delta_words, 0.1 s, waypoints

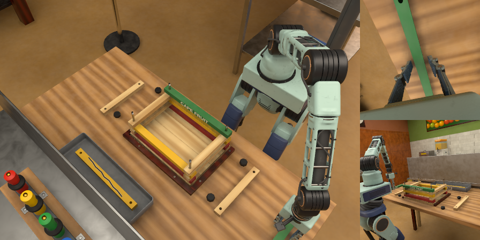R 354 1130 343, -1 100 0, -72 -1 69, 52. Base. Camera 1154, -1 81 58, 100 1 0

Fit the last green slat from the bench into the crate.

R right 0 cw 1 close 40 B500500500
